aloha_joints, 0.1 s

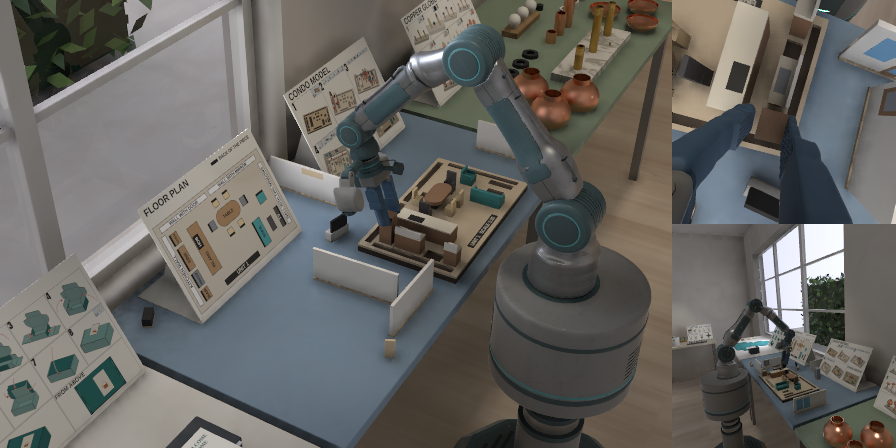R joints -1 33 106 0 61 0, 483 5 94, -33 -1 -95, -2 100 0, 37. Torso joints 118. Base. Camera -416 1711 1463, 42 -69 -58, -86 -52 -1
[-0.013, 0.570, 1.844, -0.003, 1.056, -0.007, 0.41, 0.118, 0.000, 0.000, 0.000]

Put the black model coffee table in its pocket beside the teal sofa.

[-0.013, 0.557, 1.842, 0.003, 1.070, -0.015, 0.41, 0.118, 0.000, 0.000, 0.000]
